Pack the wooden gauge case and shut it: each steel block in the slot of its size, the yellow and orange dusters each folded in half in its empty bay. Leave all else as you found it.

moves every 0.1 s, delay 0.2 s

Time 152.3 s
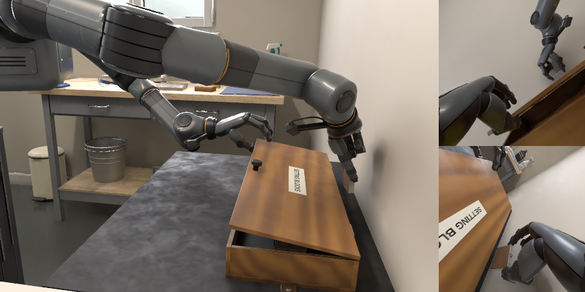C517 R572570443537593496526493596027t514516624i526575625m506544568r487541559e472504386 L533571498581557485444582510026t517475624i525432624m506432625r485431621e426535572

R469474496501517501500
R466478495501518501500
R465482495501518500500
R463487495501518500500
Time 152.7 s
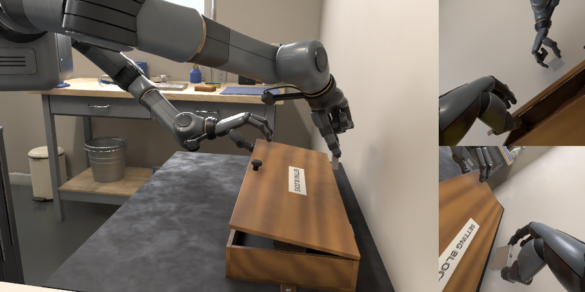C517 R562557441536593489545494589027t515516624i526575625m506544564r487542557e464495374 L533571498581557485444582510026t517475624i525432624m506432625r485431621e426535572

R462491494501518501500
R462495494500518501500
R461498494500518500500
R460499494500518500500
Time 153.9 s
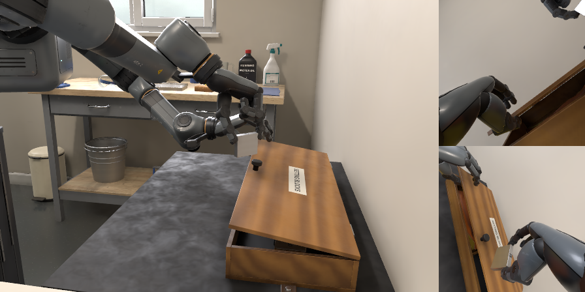C517 R514550433519593468594492533027t516516623i526575625m506544564r487542556e444488359 L533571498581557485444582510026t517475623i525432624m506432625r485431621e426535572

R485500501500505500500e480583505
R484500493500509500500e469599516
R484500491499510501500e468589527 Lt500497500
R489500496499506501500e481552522
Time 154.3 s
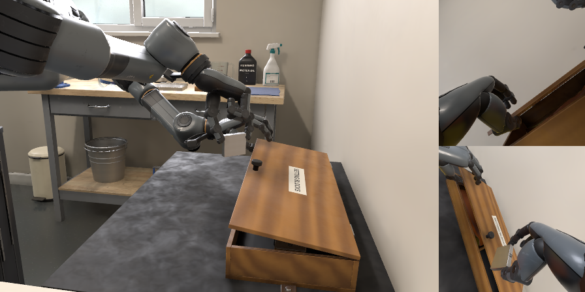C517 R509550434517593467596492528027t516516623i526575625m506544564r487542556e441507360 L533571498581557485444582510026t517475623i525432624m506432625r485431621e425535572

Rt506528494m500501500r500501500e494518509
hold
R500500500
hold
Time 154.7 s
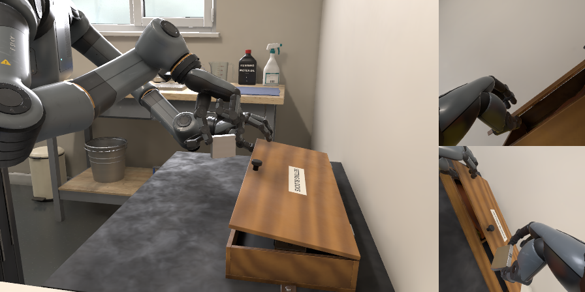C517 R503550431513593465598493517027t516516624i526575625m506544563r486542556e432531367 L533571498581557485444582510026t517474624i525432624m506432625r485431621e425535572

hold
L504488499
L510475498500499500500
R500499500 L516466497500499501500t501497499
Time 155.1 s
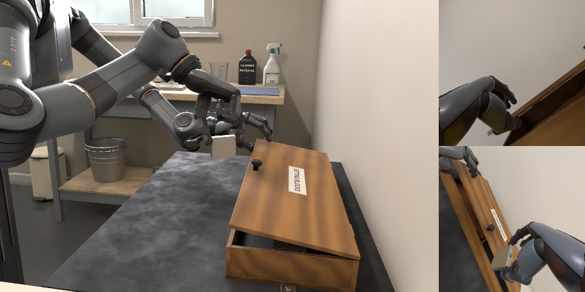C517 R503550431512593465598493517028t517516624i526575625m506545564r486543556e432531367 L533571498581557485444582510026t517474624i525432624m506432625r485431621e425535572

L520464495e514488499
L524464495501500502500
L528467495501500502500
L532471495500500502500t501495499
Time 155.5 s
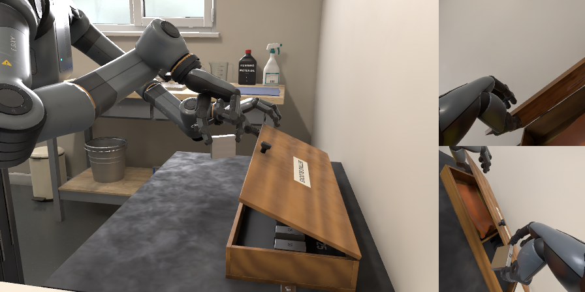C517 R503550431513593465598493517028t517516624i526575625m506545564r486543556e432531367 L539558497580558486443582510027t517476624i525432624m506432625r485431621e429532572

R502500500500501500500 L534474494500500502500e523485486
R510504500500505500500 L537478494501500503500e525483482
R521508499500509500500 L539483494501500503500t500496500e525484478
R532512498500514500500 L541488494500500503500e524486473
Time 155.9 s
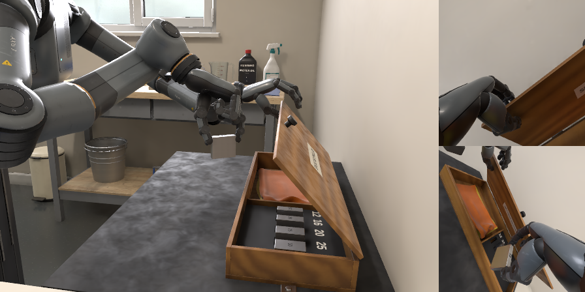C517 R504550431512593465598493516028t517516624i526575625m506545564r486543556e432531368 L552546494578561486440579511026t517474623i525432624m506432625r485431621e438526567

R538515499500517500500 L540492494500499503500e522487470
R541516499500518500500 L534495495501499503500t500499500
R540516498500519500500 L525499496501500503500
R537517498500518499500 L513499498t500501500
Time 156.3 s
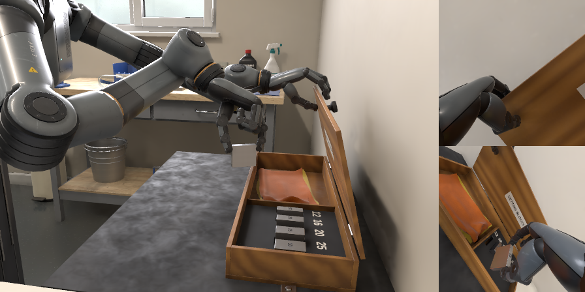C517 R516555430505593463600493497028t517516624i526575625m506545564r486543556e441535376 L569540491575565487436576511023t517472623i525432624m506432625r485431621e448519556

R533519498500517499500 Lt500501500
R527522498500511499500 Lt500501501
R520524499500505499500 Lt499501501i500502500
R514524498
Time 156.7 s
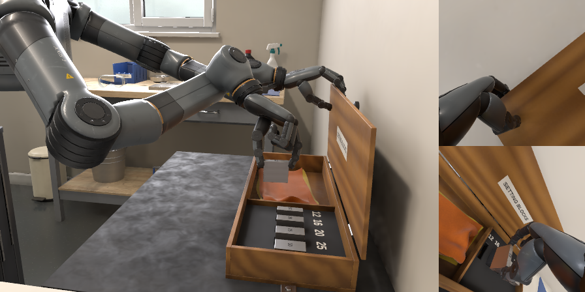C517 R532564429495593463595494470028t517516624i526575625m506545564r486543556e452538388 L576540490573567487434574512025t517473623i526431625m506432625r485431621e451517549

R508522498
R504513499 Lt500500499i500503500
hold
hold
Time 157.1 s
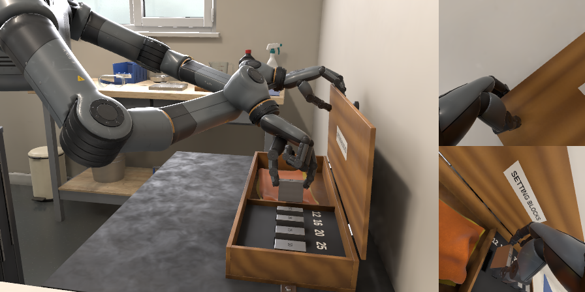C517 R538574428493593463594493466028t517516624i526575625m506545564r486543556e454539392 L576540490573567487434574512027t516474624i526431625m506432625r485431621e451517549

hold
hold
R500503501501500501500
R499507502501499502500
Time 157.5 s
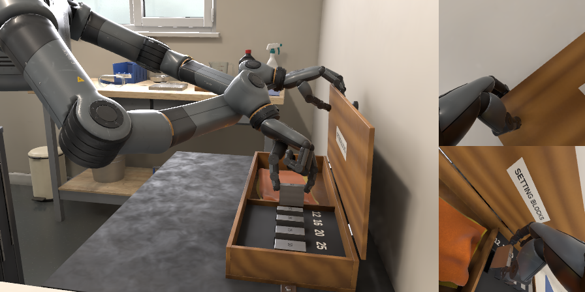C517 R539575428494593463594493466028t517516624i526575625m506545564r486543556e454539393 L576540490573567487434574512027t516475623i525432625m506432625r485431621e451517549

R499509502501499502500e500499499
R499509501 Li500502499
R500509500
R500510500 Lt501498501
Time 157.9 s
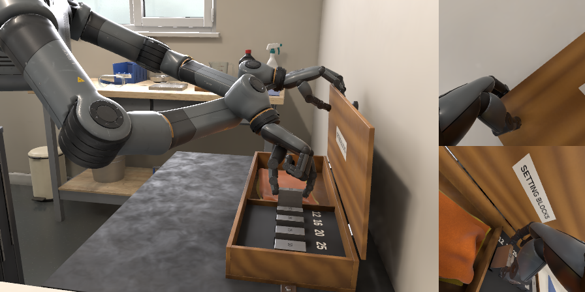C517 R538578429492593464594495467028t517516624i526575625m506545564r486543556e453539393 L576540490573567487434574512027t517475623i525432625m506432625r485431621e451517549

R500512501500499501500
R499515501 Lt501498500i500501500
R499515501
hold
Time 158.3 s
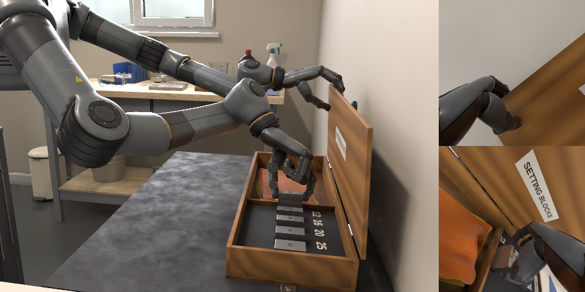C517 R538580429493593464594495467027t515516623i526575625m506545564r486543556e453539393 L575539490573567487434574512026t517475624i525433624m506432625r485431621e451517549

hold
Li500501501
hold
Li500501500
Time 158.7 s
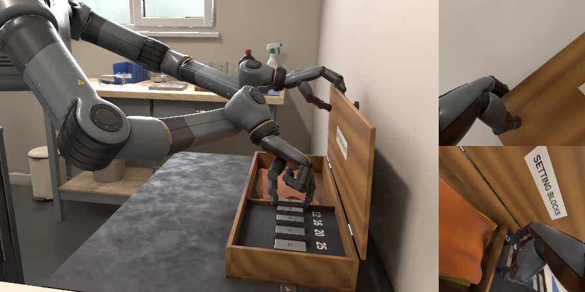C517 R538584429491593464594496467027t516516624i526575625m506545564r486543556e453540393 L576540490573567487434574512026t517475624i525432624m506432625r485431621e451517550

Rt503515498i499485498
R500499501t500501500i500500501 Li500502499
Rt500499500i500501500 Lt500498500
Rt500498500i500501499
Rt500498500i500501499 Li500502500
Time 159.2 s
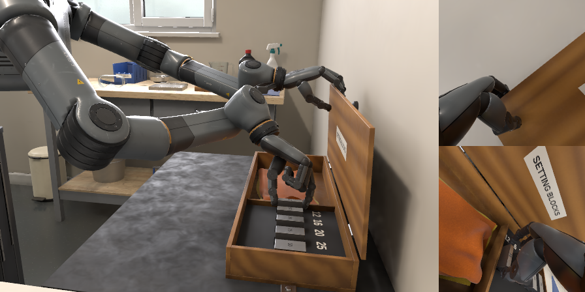C517 R538584429492593464594496468029t517516624i526577626m506545564r486543556e453540393 L576540490573567487434574512027t517475624i525432625m506432625r485431621e451517549

Rt500498500i500502500 Lt500498499
Rt501492500i501508500m500499504r500499504
Rt501494500i501507500m500500506r500497506
Rt500496500i500504500m500500506r500497507
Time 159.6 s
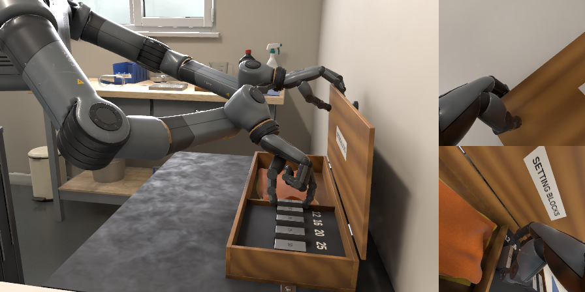C517 R538584429492593464594496468032t516513624i526579625m506545564r486543556e453540393 L575540490573567487434574512026t517475624i525432625m506432625r485431621e451517549

Rm500500506r500499505
R500494500m500499505r500500504
R500483500m500499504r500500503
R499472500500499498500r500500502 Li500502499
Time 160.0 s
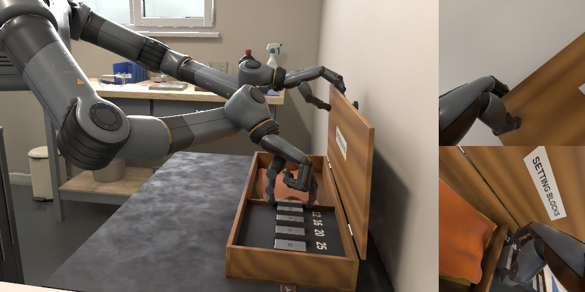C517 R538584429492593464594496467041t517507624i527585625m506545570r487540564e453540393 L575540490573567487434574512027t517475623i525432625m506432625r485431621e451517549

R498465500501497494500t500501500
R488467501501494491500m500500501 Lt499497500
R473476503501491488500e477498472 L500500500
R459486506502490486500e467499467 Li500501500
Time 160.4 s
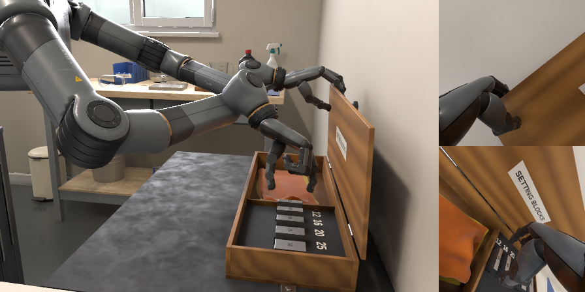C517 R538573429496593464595492470040t517507624i527585625m506543574r487540566e453539391 L576540490573567487434574512026t517475623i525433624m506432625r485431621e451517549

R451494508502490486500e460499468
R447498509502490486500e457498471 Lt500498500
R446500509502490487500e458494473 Li500501500
R446501508502491487500e460490474
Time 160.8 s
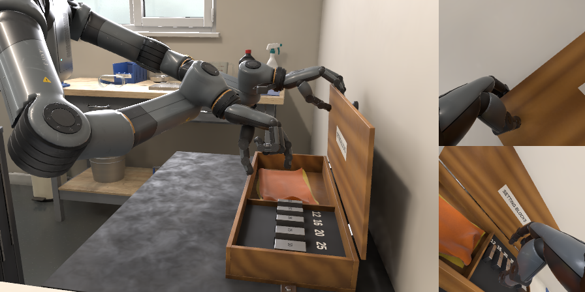C517 R523565432520593468595474482040t517508624i527585625m506543575r487540566e439538378 L575540490573567487434574512026t516474624i525432624m506432625r485431621e451517549

R447501508502491487500e462486477
R454501507502491489500e468485482
R465501506501493491500e477488487
R478502504501496495500e487493492
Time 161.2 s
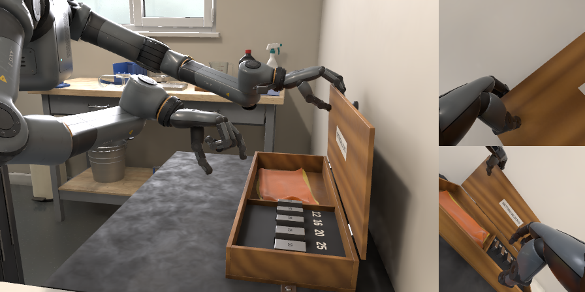C517 R501564435542587475589455494040t517508624i527585625m506543575r487540566e422534367 L575540490573567487434574512026t516474624i525432624m506432625r485431621e451517549

R491502502 Li500502501
R498501500500500500500 Lt501498500
hold
Lt501498499
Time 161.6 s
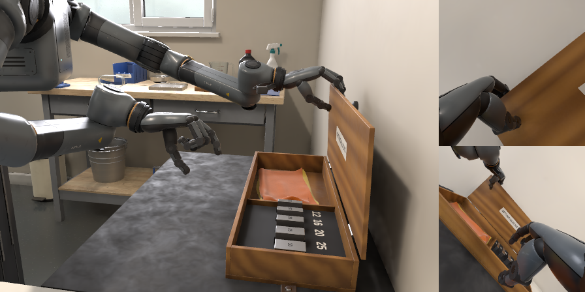C517 R492564437552583479585447499040t517508624i527585625m506543575r487540566e416531363 L575540490573567487434574512026t516474624i525432625m506432625r485431621e451517549

Li500503499
hold
hold
Lt500497500i500502499
R501501500
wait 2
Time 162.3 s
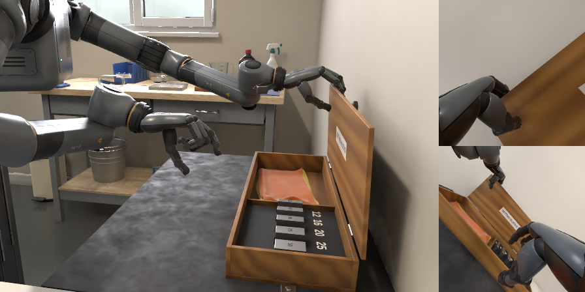C517 R491564437551583479585447499040t517508624i527585625m506543575r487540566e415531363 L575540490573567487434574512026t517475623i525433625m506432625r485431621e451517549

hold
L488501502500500498500i500501500
L475501504499500496500
L466504506499500496500e483510529
L464506507499500497500t500500499i500499500
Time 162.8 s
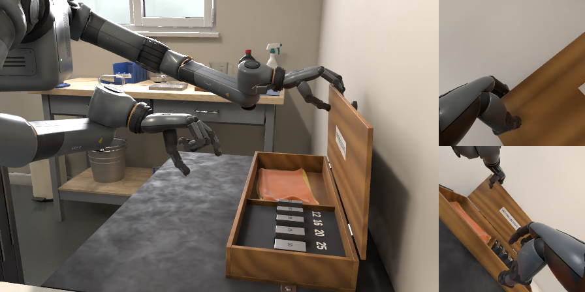C517 R492564437551583479585447499040t517508624i527585625m506543575r487540566e415531363 L574540490574567487434575512025t517474624i525433624m506432625r485431621e450518551

L463510506500500497500t500502500
L464514505500500497500
L466517505500501497500e479513519
L467520505499501497500e480511517
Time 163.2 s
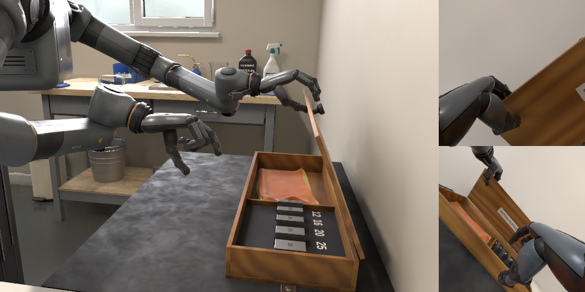C517 R492564437551583479585447499040t517508624i527585625m506543575r487540566e415530363 L559542493577563487438578511025t517474623i525433624m506432625r485431621e442523563

L469523505499500498500
L471525505500500498500t500498500
L474527504500500498500
L477529504t500497500
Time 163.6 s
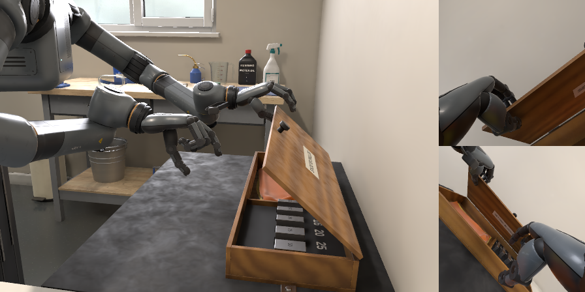C517 R492564437551583479585447499040t517508624i527585625m506543575r487540566e415531363 L545551495579560486441580510028t517476624i525432624m506432625r485431621e433529570

L480529503500500499500t500496499
L484526503e492505501
L488523502t500495499
L491520502
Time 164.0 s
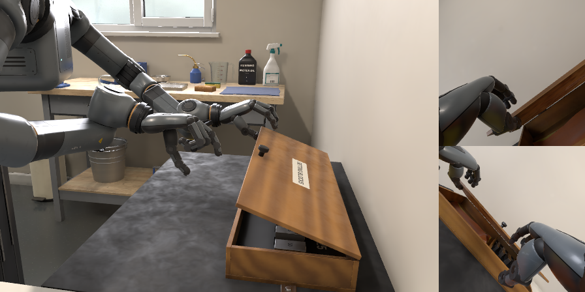C517 R492564437551583479585447499040t517508624i527585625m506543575r487540566e415531363 L535563497580558486443582510028t517477624i525432624m506432625r485431621e426534572

L493515501
L495509501
L495506500t501497500
L495506500
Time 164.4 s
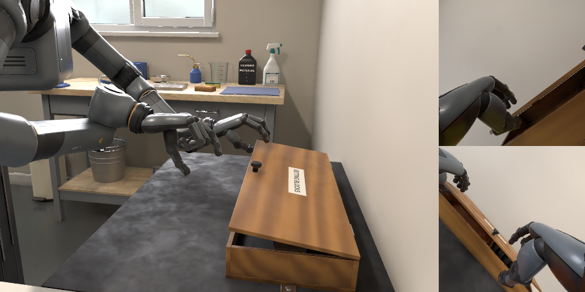C517 R492564437551583479585447499040t517508624i527585625m506543575r487540566e415530363 L531572498581557486443582510026t517474623i525432624m506432625r485431621e424536572

L494505501
L494504501
L493503501t500499500
L492502501t500501500
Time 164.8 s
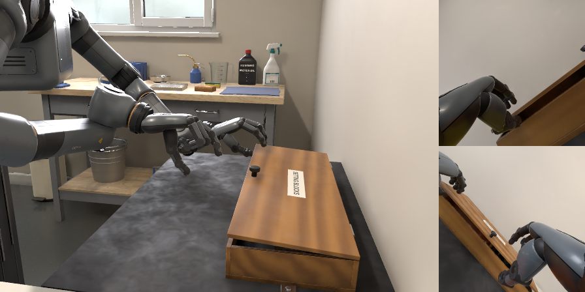C517 R492564437551583479585447499040t517508624i527585625m506543575r487540566e415530363 L529575498581557486443582510024t517473624i525432624m506432625r485431621e423537572

L490501502t499503500
L490501502t499504500
L493500501
hold
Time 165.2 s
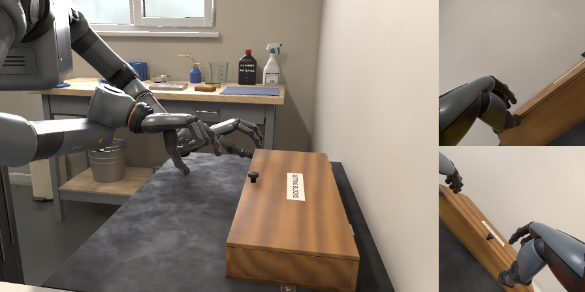C517 R492564437551583479585447499040t517508624i527585625m506543575r487540566e415530363 L525575499581558486443582510023t517472623i525432624m506432625r485431621e421537573

Lt500501500
hold
L499499500t500503500i500497500m500497500r500497500
L490494502t500509500i501491500m500492500r499492500
L479487505t500514500i501486500m500486500r499489500
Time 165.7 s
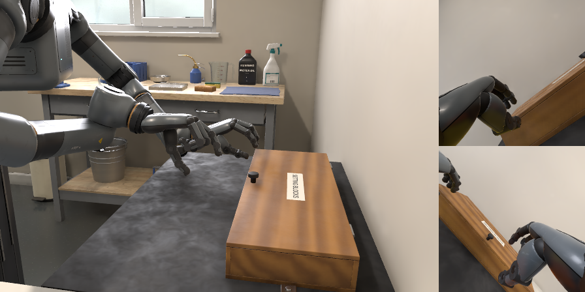C517 R492564437551583479585447499040t517508624i527585625m506543575r487540566e415530363 L524576499581558486443582510026t517474623i525432624m506432625r485431621e420537574

L470479511500500504500t500517500i502483500m500485500r499484500e480488525
L465475517501500508500t500518500i502483500m500484500r498482500e476481532
L467475523502500512500t500514500i501487500m500486500r499485500e474474533
L471477525502500514500t500509500e476469531
